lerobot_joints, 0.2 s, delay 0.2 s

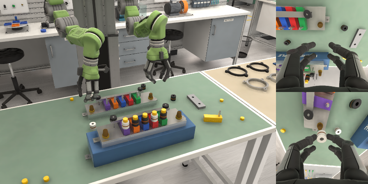R joints -23 -8 71 37 30 -124 40, 523 -73 120, 10 -20 -98, 92 40 1, 22, tips 19 -19 146, 18 19 148, -18 27 147, -18 -27 146. L joints 7 -21 73 63 50 -135 -37, 501 253 165, 14 2 -99, -18 98 0, 34, tips 19 25 147, 18 -25 147, -18 -25 146, -18 25 147. Torso joints 768. Base. Camera 1433 -18 680, -84 16 -52, 19 98 0
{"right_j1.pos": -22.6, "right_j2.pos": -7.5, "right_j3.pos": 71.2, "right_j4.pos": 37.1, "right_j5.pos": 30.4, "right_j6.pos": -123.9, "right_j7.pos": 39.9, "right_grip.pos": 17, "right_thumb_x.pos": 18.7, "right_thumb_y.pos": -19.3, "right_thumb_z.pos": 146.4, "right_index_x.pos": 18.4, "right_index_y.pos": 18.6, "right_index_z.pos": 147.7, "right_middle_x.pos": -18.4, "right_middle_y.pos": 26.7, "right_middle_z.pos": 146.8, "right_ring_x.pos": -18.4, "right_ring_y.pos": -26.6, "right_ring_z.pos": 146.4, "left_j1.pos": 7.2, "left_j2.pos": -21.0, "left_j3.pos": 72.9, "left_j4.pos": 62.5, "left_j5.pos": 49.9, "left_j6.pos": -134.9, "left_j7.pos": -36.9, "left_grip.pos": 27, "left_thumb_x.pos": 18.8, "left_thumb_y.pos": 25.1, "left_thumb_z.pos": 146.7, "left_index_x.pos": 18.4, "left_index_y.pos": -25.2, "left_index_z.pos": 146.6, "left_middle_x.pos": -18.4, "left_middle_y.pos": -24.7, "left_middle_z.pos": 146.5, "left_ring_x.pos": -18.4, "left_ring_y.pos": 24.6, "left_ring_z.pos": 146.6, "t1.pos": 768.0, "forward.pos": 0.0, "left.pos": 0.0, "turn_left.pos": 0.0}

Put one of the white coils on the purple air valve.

{"right_j1.pos": -31.0, "right_j2.pos": -2.1, "right_j3.pos": 71.0, "right_j4.pos": 31.5, "right_j5.pos": 31.5, "right_j6.pos": -125.7, "right_j7.pos": 47.2, "right_grip.pos": 6, "right_thumb_x.pos": 18.3, "right_thumb_y.pos": -13.9, "right_thumb_z.pos": 144.9, "right_index_x.pos": 18.4, "right_index_y.pos": 11.3, "right_index_z.pos": 145.5, "right_middle_x.pos": -18.4, "right_middle_y.pos": 26.2, "right_middle_z.pos": 146.9, "right_ring_x.pos": -18.4, "right_ring_y.pos": -26.1, "right_ring_z.pos": 146.5, "left_j1.pos": 7.2, "left_j2.pos": -21.1, "left_j3.pos": 73.0, "left_j4.pos": 62.6, "left_j5.pos": 49.9, "left_j6.pos": -134.9, "left_j7.pos": -36.9, "left_grip.pos": 27, "left_thumb_x.pos": 18.8, "left_thumb_y.pos": 25.4, "left_thumb_z.pos": 146.4, "left_index_x.pos": 18.4, "left_index_y.pos": -24.8, "left_index_z.pos": 146.5, "left_middle_x.pos": -18.4, "left_middle_y.pos": -24.6, "left_middle_z.pos": 146.5, "left_ring_x.pos": -18.4, "left_ring_y.pos": 23.9, "left_ring_z.pos": 146.4, "t1.pos": 768.0, "forward.pos": 0.0, "left.pos": 0.0, "turn_left.pos": 0.0}
